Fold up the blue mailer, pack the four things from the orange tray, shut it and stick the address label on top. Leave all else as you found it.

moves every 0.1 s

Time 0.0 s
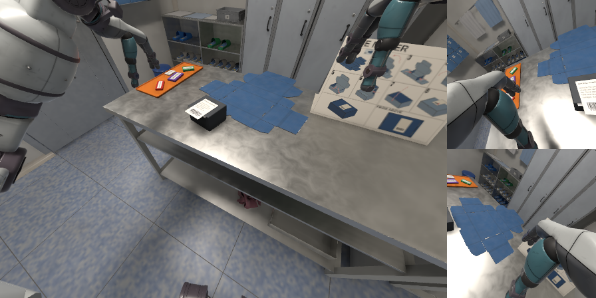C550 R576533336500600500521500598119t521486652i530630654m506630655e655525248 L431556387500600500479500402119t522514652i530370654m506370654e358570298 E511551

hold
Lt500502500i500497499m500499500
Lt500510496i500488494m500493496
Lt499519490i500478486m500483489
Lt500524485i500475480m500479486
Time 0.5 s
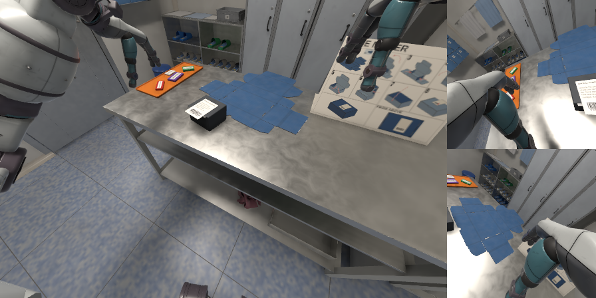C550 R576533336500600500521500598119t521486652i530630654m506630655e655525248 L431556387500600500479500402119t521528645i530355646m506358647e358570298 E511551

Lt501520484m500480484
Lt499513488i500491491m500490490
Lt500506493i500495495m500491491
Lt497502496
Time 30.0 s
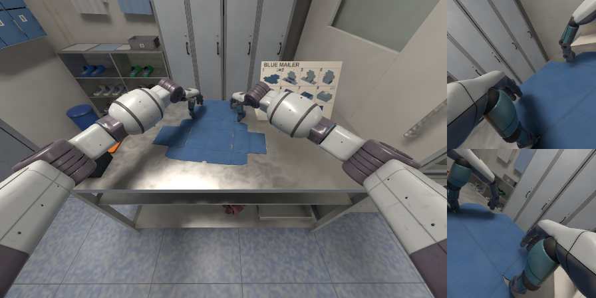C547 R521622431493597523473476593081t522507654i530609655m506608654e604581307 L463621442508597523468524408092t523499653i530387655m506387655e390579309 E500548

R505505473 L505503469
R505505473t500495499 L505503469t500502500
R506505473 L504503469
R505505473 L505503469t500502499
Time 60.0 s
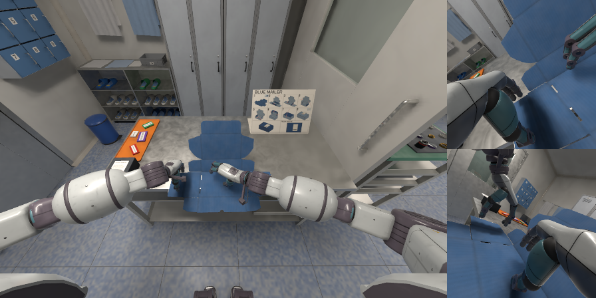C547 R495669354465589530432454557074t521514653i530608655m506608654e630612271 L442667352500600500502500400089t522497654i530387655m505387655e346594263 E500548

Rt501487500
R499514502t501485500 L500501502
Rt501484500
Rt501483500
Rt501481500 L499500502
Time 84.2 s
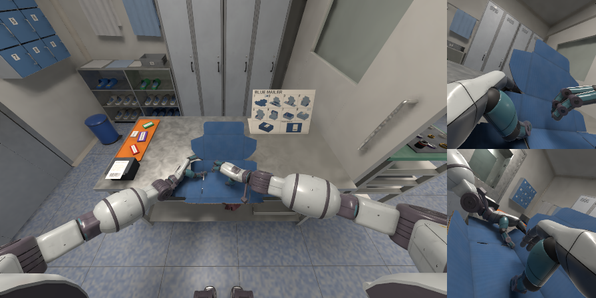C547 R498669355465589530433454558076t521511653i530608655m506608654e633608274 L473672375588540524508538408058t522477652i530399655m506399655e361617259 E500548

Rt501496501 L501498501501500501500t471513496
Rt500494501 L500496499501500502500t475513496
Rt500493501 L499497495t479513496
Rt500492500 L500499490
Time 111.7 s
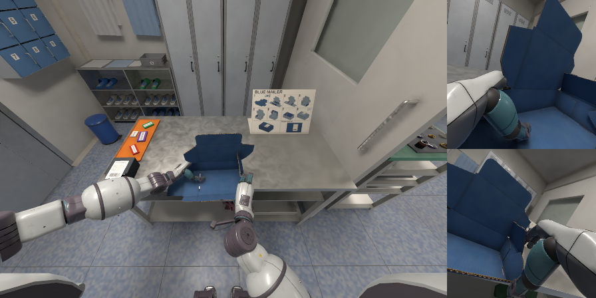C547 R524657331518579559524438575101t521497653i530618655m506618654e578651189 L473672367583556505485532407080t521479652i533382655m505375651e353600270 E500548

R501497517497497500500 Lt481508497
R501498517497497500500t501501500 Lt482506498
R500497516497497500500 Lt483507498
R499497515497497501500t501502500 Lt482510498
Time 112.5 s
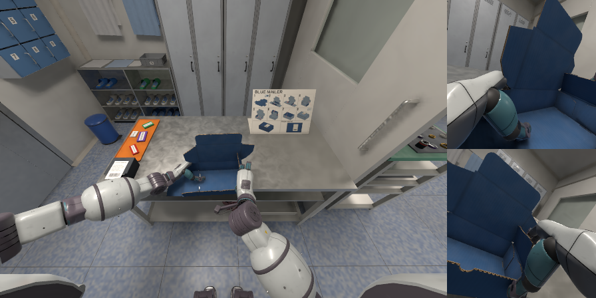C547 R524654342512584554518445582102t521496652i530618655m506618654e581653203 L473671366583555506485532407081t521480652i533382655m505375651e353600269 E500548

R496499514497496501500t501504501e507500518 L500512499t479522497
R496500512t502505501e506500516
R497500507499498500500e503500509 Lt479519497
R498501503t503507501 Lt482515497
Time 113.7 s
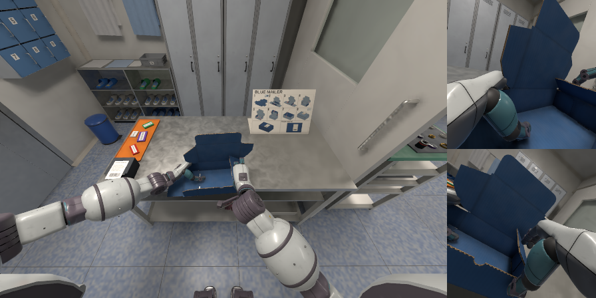C547 R518656347507589544499456590100t522498654i529619655m506618654e589652216 L473672367583556506485533407079t522479652i533382655m505375651e353601269 E500548

R489515508483487490500i502498500e513494547 Lt482521499
R495505507479490491500e507494553 Lt482523498
R500494505475492493500 Lt481524498
R501489503473492495500t499503500 Lt481523497
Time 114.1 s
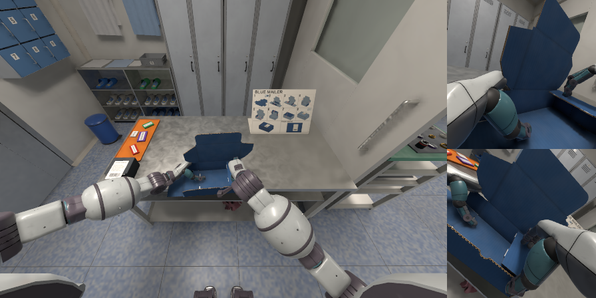C547 R517657347514598516483486598098t525500654i531618655m506618654e592650237 L473671367583555506485533407081t521481653i533382655m505375651e353600269 E500548

R503489503476489496500i500499500 Lt481520497
R506492504483483496500t497501500 Lt481517497
R509496505490478497500t497498500 Lt481514497
R511499506495475498500t498497500i499498500 Lt482511497
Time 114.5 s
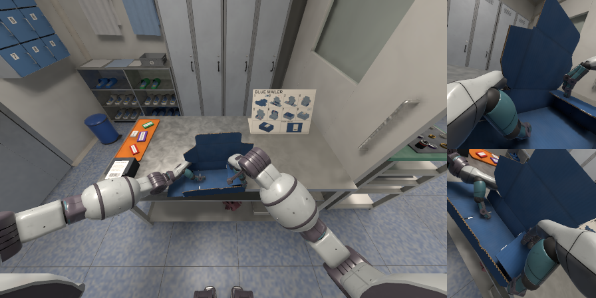C547 R520654348518598500457507590098t522500654i531618655m506618654e596645252 L473672367583556506485532407080t521479653i533382655m505375651e353600269 E500548

R512501507497474499500t499497499 Lt482510497
R512501508497474500500 Lt481510497
R510501507497479500500i500499500
R506501505498489500500 Lt480513498
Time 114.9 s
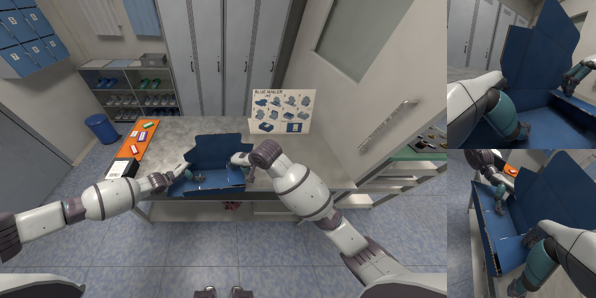C547 R524654350519598504430510571100t522498653i530618654m506618654e608637257 L473672366583556506485532407080t521479651i533382655m505375651e353600269 E500548

Lt480515498
Lt479517498
Lt479520497
R501503503500496500500t500505500i500495500m500497500 Lt478521497
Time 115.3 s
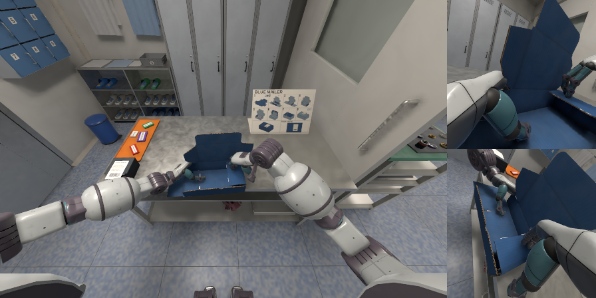C547 R524654350518598504429510570099t522498653i530618654m506618654e609636258 L473672367583555506485532407081t521480652i533382655m505375651e353600269 E500548

R502505509501489501500t500507500i500494500m500495500 Lt478522497
R503506513501484501500i500494500m500495500 Lt480519497
R503504512500482501500t499506500i500493500m500495500 Lt481516497
R502502510500481501500t499506500i500493500m500495500 Lt483514498
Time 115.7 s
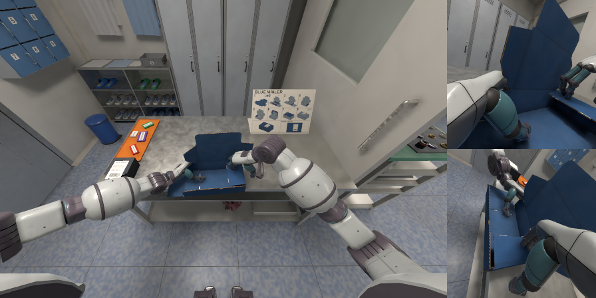C547 R525655355515598509415509551085t521506653i530611654m506612654e613632261 L473671367583555506485532407081t521480652i533382655m505375651e353600269 E500548

R501501509500481500500t500506500i500493500m500495500 Lt484510498
R499502508500481500500t500505500i500493500m500495500 Lt486508498
R499502508499481500500t500505500i500493500m500495500
R499502508499482500500t500505500i500494500m500495500
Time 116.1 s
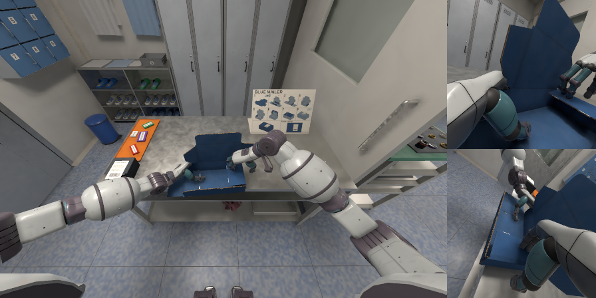C547 R525655358512598513404508525072t521513653i530603654m506605654e616627267 L473672366583556506485532407079t522479651i533382655m505375651e353600269 E500548

R498502508500482500500t500505500i500494500m500495500 Lt484512499
R497502507500482500500t500504500i500495500m500495500 Lt483515499
R497502506499483500500t500504500i500495500m500495500 Lt482517499
R497502505499487501500t500504500i500495500m500495500 Lt481520498
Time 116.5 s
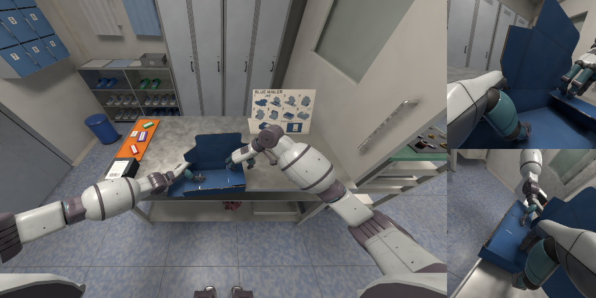C547 R524656360508598516400508500061t521518653i529598654m506599655e616624273 L473672367583556506485533407080t522479652i533382655m505375651e353600269 E500548

R497503503499493502500t500504500i500495500m500495500 Lt480522498
R498504501500498502500t500504500m500495500 Lt479522497
R498507500500500503500t500503500i501496500m500495500
R497510501500501503500t500503500i501496500m500495500 Lt479519497
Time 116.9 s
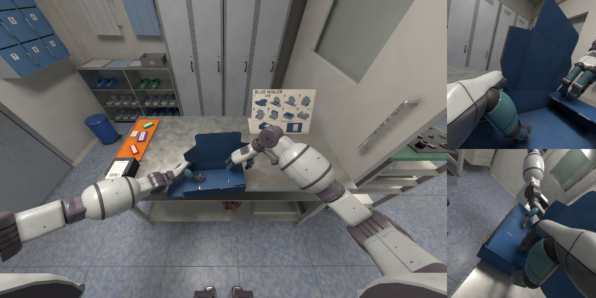C547 R522657360503599516400504496051t521522653i530593654m506593655e615624274 L473671367583555506485532407081t521481653i533382655m505375651e353600269 E500548

R497512501499500503500t500503500i501496500m500495500 Lt480516497
R497512501499500502500t500504500i500497501m500495500 Lt482513497
R498512501500500502500t500504500i500497501m500495500 Lt482511497
R499511501t500504500i500497500m500495500 Lt482510497
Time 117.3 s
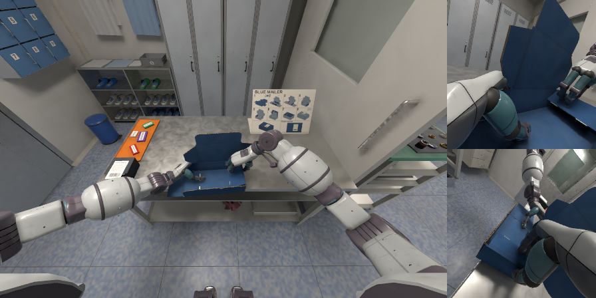C547 R521661360499599515400500496042t521526653i530588655m506587655e614626272 L473672367583556506485532407080t521479652i533382655m505375651e353600269 E500548

R501511501t500499500i500495500m500495500 Lt483510498
R502510502t500504499i500496499m500499499 Lt482511498
R503510502t500505499 Lt482513498
R503509502m500501500 Lt481515498
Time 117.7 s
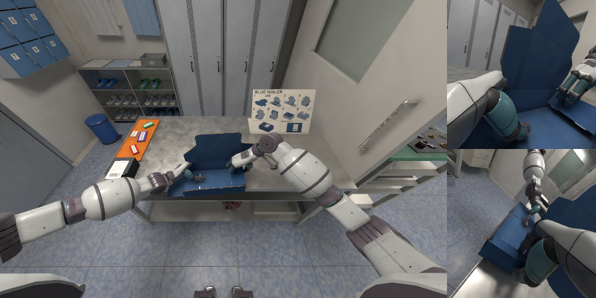C547 R522665360499599516400500496035t521529652i530584654m506585654e614627270 L474672367583556506485532407080t521479652i533382655m505375651e353600269 E500548

R504508502t500504500i500498500m500499500 Lt480517498
R504507502t500502500 Lt480518498
R504506502t500502500i500498500m500498500 Lt480519498
R504505501t500502500i500497500m500498500 Lt479519497
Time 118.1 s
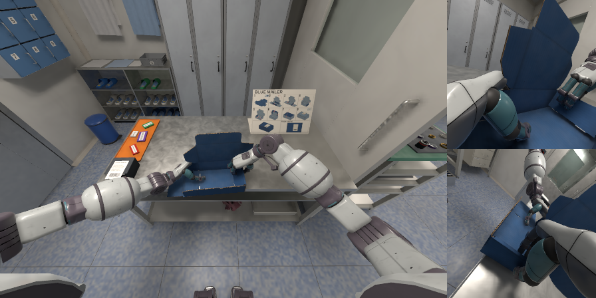C547 R523666361499599516400500496031t522532652i530584654m506583654e615627270 L473672367583555506485532407081t521480652i533382655m505375651e353600269 E500548

R504504501
Rt500502500i500497500m500498500
R502502502t500502500i500497500m500498500 Lt481515497
Rt500502500m500498500 Lt482512498
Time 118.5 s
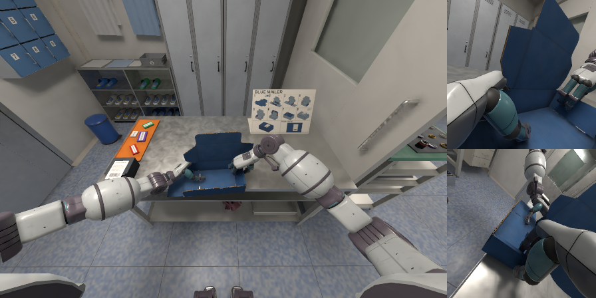C547 R524667361499599516400500496028t522534652i530582654m506582654e615627269 L474671367583555506485532407081t520480652i533382655m505375651e353600269 E500548

R500501501t500502500i500497500m500497500 L500501501500500500500t484510498
Rt500502500i500496499 Lt485508498
Rt500502500m500497500 Lt489507498
Rt500502500i500496500 Lt492504499
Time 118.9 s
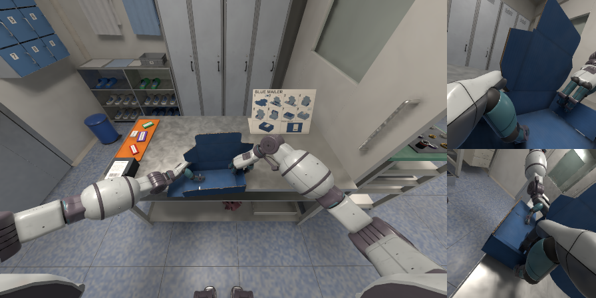C547 R524667360499599516400500496024t522536652i530580654m506580654e615627269 L474670367584554505486531406084t516483651i533382655m505375651e353600269 E500548

Ri500496500m500497500 Lt493505499
Rt500503499i500495499m500497499 L499507499t494506499
R502501501t500504499i500494498m500496499 L498514497502501503500t494507499
R503501501t500505499m500496499 L497521495503501504500t494508500
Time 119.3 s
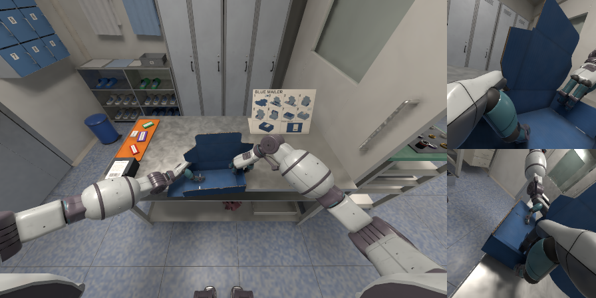C547 R524666361500599516400500496020t522538652i530578654m506578654e615627269 L473671367583556506484533407082t520482651i533382655m505375651e353600269 E500548

Rt500505499i500494499m500496499 L498520495t492511500
Rt500505499 Lt489516500
Rt500506499i499494499m500496499 Lt485521500
Rt501507498i499493498 Lt484523500
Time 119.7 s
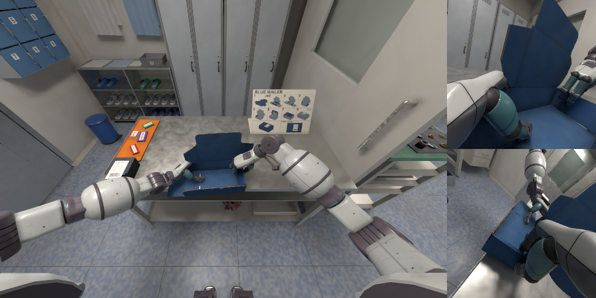C547 R525666361500599516400500496017t522540652i530577654m506577654e616626269 L473673367582557506483533407079t525478652i533382655m505375651e353600270 E500548

R501501501t501508498i500492498m500495499 Lt482524499
Rt501510498i500492498m500495498 Lt481525498
Ri500491498m500494498 Lt479526498
Rt501511497i500491497 Lt479524498
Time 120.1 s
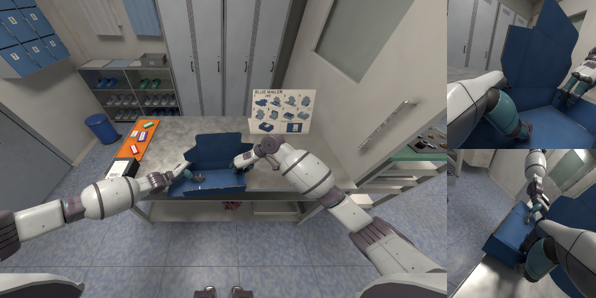C547 R525666361499599516400500496016t522540652i530576654m505576654e616626269 L472672367582557505484533407079t525479653i533382655m505375651e353599270 E500548

R501500501t501512497i500490497 Lt479520497
R500499501t501513496m501494498 Lt478519497
Rt502515495i499488496m501493497 Lt477517497
R500498501t502516495m501492497 Lt478514497
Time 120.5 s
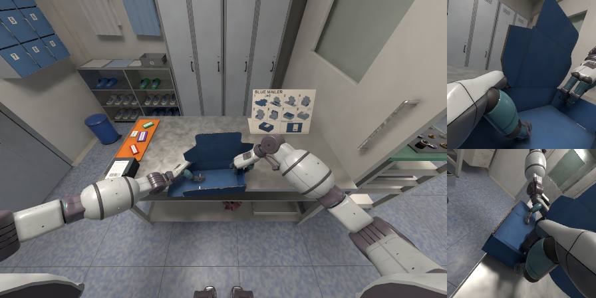C547 R525666360500599516400500496015t522540652i530575654m506575654e616626269 L472672366582556505484532407078t524478652i533382655m505375651e352599270 E500548

R500497501t502517495i500487496m500492497 L502515498t478513497
Rt502518494i500487496
R500498502t502519494i500486496m500492497
R500498502t502521493i499486495m500491497 Lt478515498
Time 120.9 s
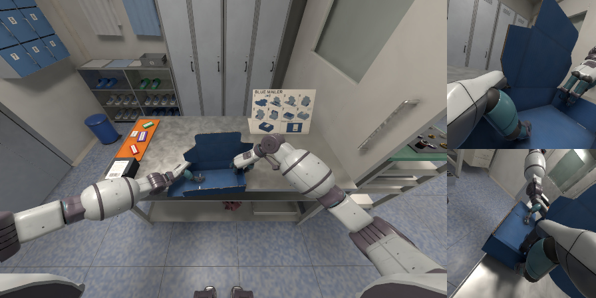C547 R525665361500599516400500496014t522540652i530575655m506575654e616626269 L473672366583556505484532407078t524477651i533382655m505375651e353599269 E500548

Lt477516498
Rt502523492i499484494m501491496 Lt477518498
Lt476520498
Rt502525491i500483494m501490496 Lt476521498
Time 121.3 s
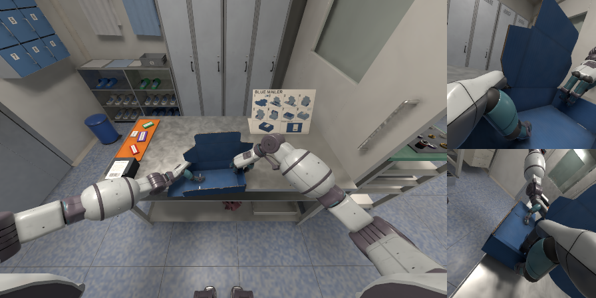C547 R525665361499599516400500496013t522540652i529574654m506574654e616626269 L473672366583556506484533407079t524478652i533382655m505375651e353600269 E500548

Lt476522497
R500502501t502527491i500482494 Lt476523497
R500507501t502528490i499483493m500490496 Lt476522497
R500511501 Lt477519497
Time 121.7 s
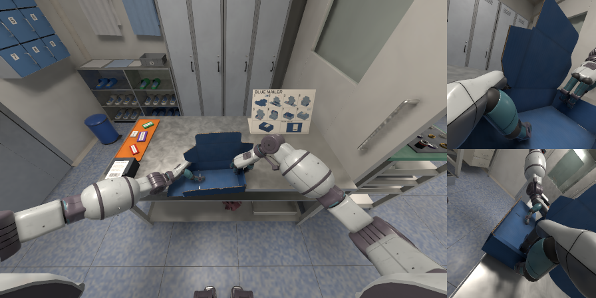C547 R525666361499599516400500496011t522541653i529572654m506572654e616626269 L472672367583556505484532407080t523479652i533382655m505375651e352599270 E500548

R499513501t503529489i499483493 Lt478516497
R499516501t503530488m501491496 Lt479513497
R499519501i500482493m501490496 Lt481511497
R499520501 Lt481511498
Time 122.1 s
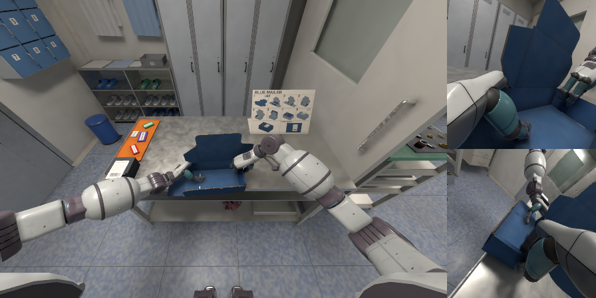C547 R525667362499599517400500496010t521541652i529571653m506572653e615627270 L473673367582556506484533407077t523476651i533382655m505375651e353600271 E500548

Rt504532487i500481492 Lt482511498
Lt482513499
Rt505534486i500480492m500490496 Lt481517499
Lt480520499
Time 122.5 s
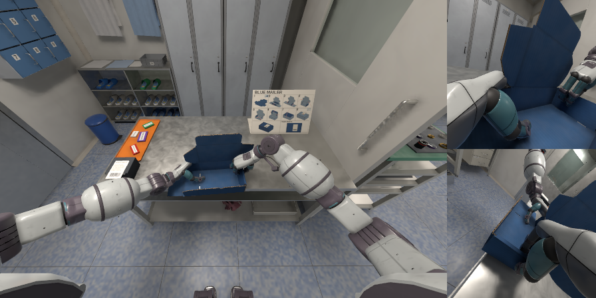C547 R524667362499599517400500496010t521540652i528570653m506571653e615627270 L473673367582557506484533407076t524476651i533382655m505375651e353600270 E500548

Lt479523499
Lt478524499
Lt478525498
R500515502t503520494i501489496m501494498
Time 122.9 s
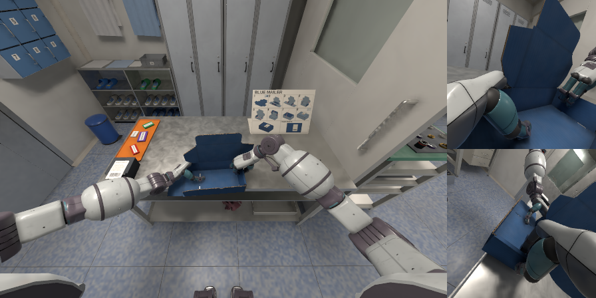C547 R524667361499599517400500496010t520540652i528571653m505571653e615627270 L473672367582556506484533407078t523477652i533382655m505375651e353600270 E500548

R500507501499500500500t500502500i500499500m500499500 Lt477525497
R500503500500500500500t500499500i500501500m500501500 Lt478522497
Lt479519498
R500505500499500500500t500500499i500501500m500501500 Lt480515498
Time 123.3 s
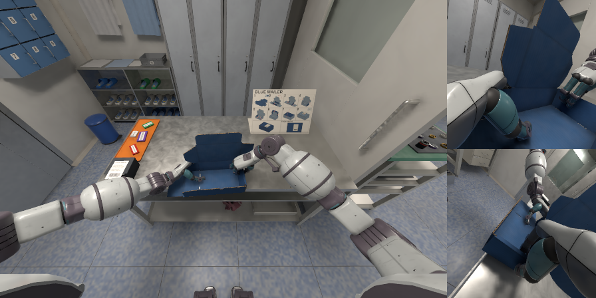C547 R524667360499599517400500496015t520537653i528572653m505573653e616627268 L473672366582556505484532407079t524478652i533382655m505375651e352599269 E500548

R500509499496500500500m500501500 Lt481511498
R500513497494500500500t501497500i499504500m500505500 Lt482511498
R500514497493501499500t501496500i500507500m500509500
R500513497494501499500t502495501i501509501m501509501 Lt480514499
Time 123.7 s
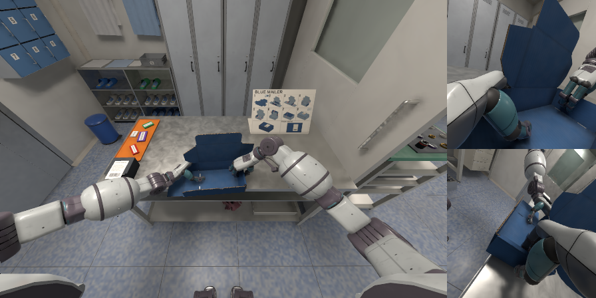C547 R524671358500600509400500497025t521534652i528579653m505580653e615627269 L473672366582557506484533407078t524477651i533382655m505375651e353600269 E500548

Rt501498501i502508501m501508501 Lt479518499
Rt500501501i502505501m500502501 Lt477521498
R500503500499500500500i502503500m500499500 Lt476522498
Ri502501500 Lt476523497
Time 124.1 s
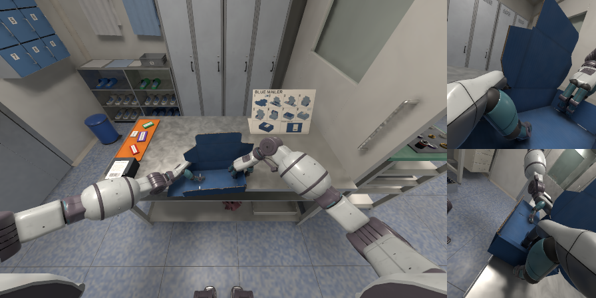C547 R524672358499600507400500497031t521534653i530586654m506584655e614627269 L473672367583556506484533407080t523479652i533382655m505375651e353600270 E500548

Rt500501500i500501500m501500500
Rt500504500i499496500m501500500
R501505501499499500500t500505500m499500500 Lt477519497
Rt500505500i500495500m499500500 Lt478516497
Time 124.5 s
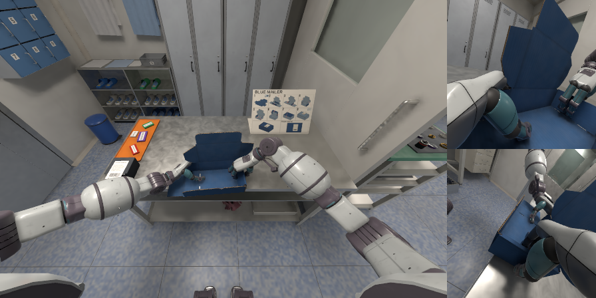C547 R525672358499600507400500497026t521538654i530583655m506585655e614627269 L473672367583556505484532407080t523479652i533382655m505375651e353599270 E500548

Rt500501500i500499500m500499500 Lt479514497
Rt501514495i500491497m501495498 Lt479513497
R500501501t503528489i500483494m501490496 Lt479512497
R499500501t504536485i500478492m500488496
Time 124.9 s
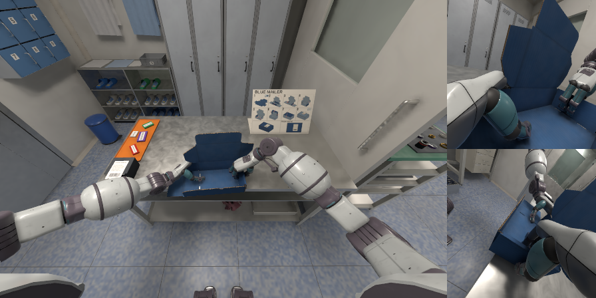C547 R525672358500600506400500497016t521542652i530578653m506579653e614627269 L473672366583556505484532407079t523478651i533382655m505375651e352599270 E500548

R498498501t504533486m500491497 Lt479513498
R497497501t504532486i499482494m500493498 Lt478515498
R495497500t504530487i499488496m500495499 Lt478517498
R495497500t503530487i499488496 Lt477519498
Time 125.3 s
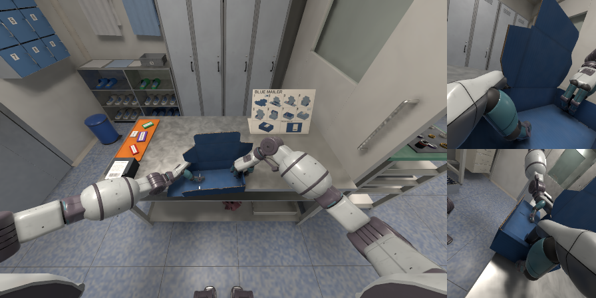C547 R526672358500600507400500497004t522547651i530570651m506572651e614627269 L472672366583556505484532407079t523478651i533382655m505375651e352599269 E500548

Rt504532486i499487496m500495499 Lt477521498
Lt477521497
R495499501i500487495m500495498
Lt477520497
Lt479516498
Lt482512498
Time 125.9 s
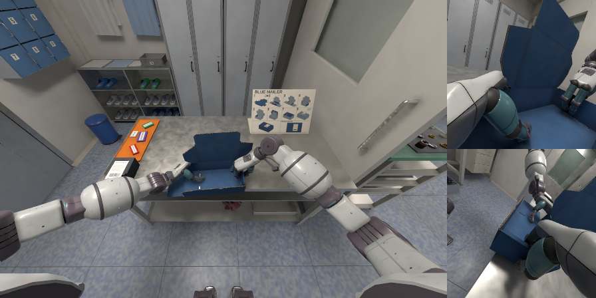C547 R526671358500600506400500497004t522547652i530570652m506572652e614627269 L472672366583556505484532407080t523479652i533382655m505375651e352599270 E500548

Rt504532485 Lt484510498
Lt484510499
Rm501495497 Lt484510499
Lt484512500
R498503500 Lt482516500
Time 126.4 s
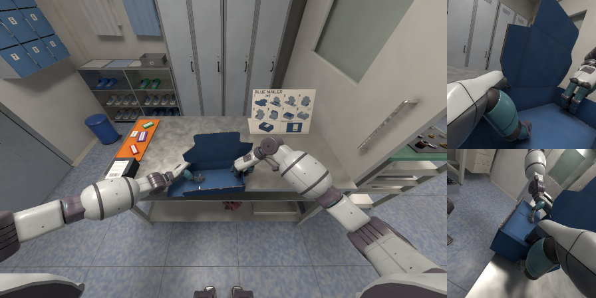C547 R526671358500600506400500497004t522547652i530570652m507571651e614627270 L472673366582557505484532407078t525477651i533382655m505375651e352599270 E500548

R502506500 Lt481520500
R502508500 Lt479522499
R500508501t503532486i499484494m500491496 Lt478523498
R500510501 Lt477524497
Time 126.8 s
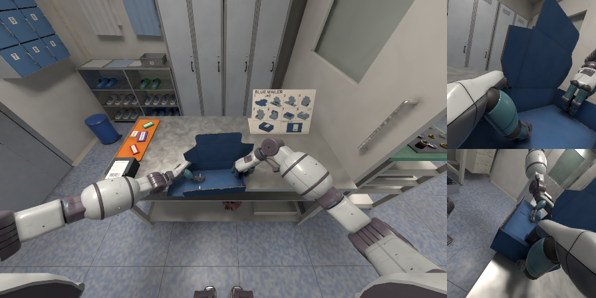C547 R527673358499600506400499497003t522548651i530571652m507572651e615627269 L473672367582557505484533407080t524479652i533382655m505375651e353599270 E500548

R500513501 Lt476524497
R500515501t505532486i500482493m500493498 Lt477521497
R500516501 Lt478518497
Lt479516497
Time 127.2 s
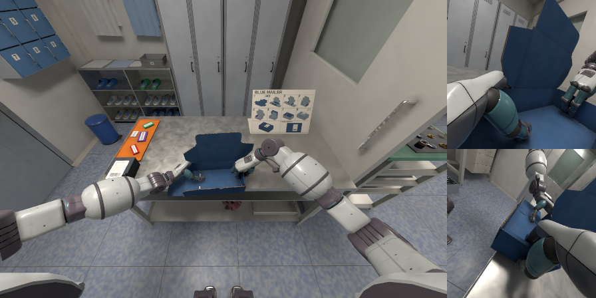C547 R527673359499600507400499497003t521549651i529571653m506573652e615627269 L472672367583556505484532407079t523478652i533382655m505375651e353599271 E500548

Lt480513497
Lt481512498
Lt481512498
Lt481513499
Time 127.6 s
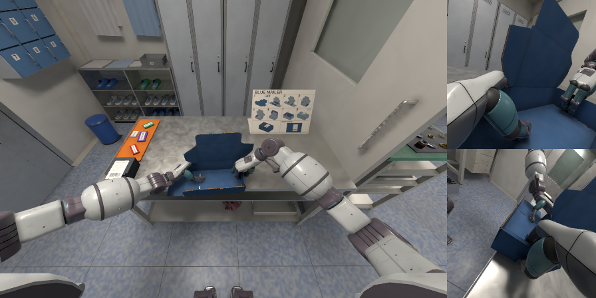C547 R527673358499600507400499497003t521549651i529571653m506573652e615627269 L473673367582557506484533407076t524476651i533382655m505375651e353600270 E500548

Lt480516499
R499515501500500499500t504530487i500483493 Lt479520499
R499514502506500499500t503523491i500487496m500495499 Lt477523498
R499513504513499500500t503517494i500491497m500497500 Lt476523498
